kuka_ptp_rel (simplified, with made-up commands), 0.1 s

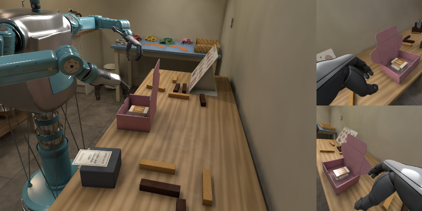R joints 78 75 -68 112 101 -49 15, 472 -252 238, -10 41 -90, 92 39 8, 81, tips 15 -1 125, 21 95 126, 4 94 126. L joints 55 86 -47 127 91 -46 33, 426 268 238, -4 -42 -91, -97 23 -7, 27, tips 15 -26 124, 22 -68 125, 4 -69 125. Torso joints 322. Base. Camera 722 -946 576, -9 88 -46, 99 13 5

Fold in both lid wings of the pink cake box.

R: PTP_REL {A1 0.45, A2 -2.19, A3 0.20, A4 -2.31, A5 -1.05, A6 0.20, A7 3.75}
R: GRIP(60.9)
R: SET_thumb({thumb_x 0.1, thumb_y 2.7, thumb_z 0.1})
R: SET_index({index_x 0.0, index_y -2.3, index_z 0.0})
R: SET_middle({middle_x 0.0, middle_y -3.0, middle_z 0.0})
L: PTP_REL {A1 1.42, A2 -4.76, A3 0.46, A4 -3.87, A5 -1.22, A6 -2.32, A7 2.24}
L: GRIP(27.7)
